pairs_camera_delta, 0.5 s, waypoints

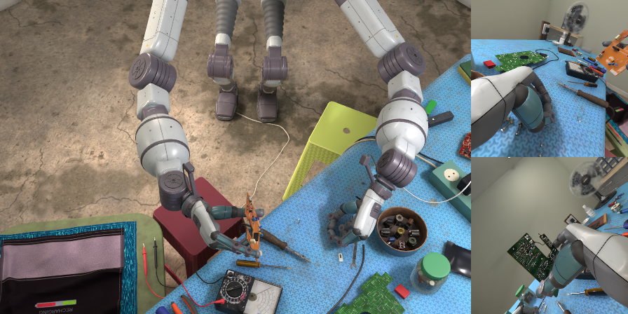R 47 185 1373, 99 13 -3, -12 70 -70, 69, tips 21 -5 154, 21 119 155, 8 49 133. L 256 206 1540, -74 40 54, -4 -83 56, 0, tips 25 -47 133, 28 -66 135, 9 -54 85. Camera 1397, 0 -56 -83

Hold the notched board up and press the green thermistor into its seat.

R: position x=+43 y=-23 z=+37 rotation rx=+2.0 ry=-3.3 rz=-6.3 grip=-16 thumb thumb_x=+2 thumb_y=+32 thumb_z=+3 index index_x=+2 index_y=-34 index_z=+2 middle middle_x=+0 middle_y=+0 middle_z=-1 | L: position x=-2 y=-29 z=-34 rotation rx=+0.1 ry=+0.3 rz=-0.2 thumb thumb_x=+0 thumb_y=-2 thumb_z=-1 index index_x=+0 index_y=+2 index_z=-1 middle middle_x=+0 middle_y=+0 middle_z=+0
